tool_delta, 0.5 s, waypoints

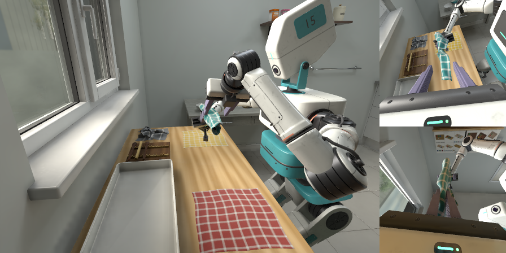R 73 249 844, 0 -52 -85, 98 -16 10, 17. L 92 199 700, -14 65 74, 99 11 10, 64. Base. Camera 485, -1 34 94, 100 1 0

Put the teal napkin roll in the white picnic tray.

R500500500500500500497 L506504501505498506500 B500500500
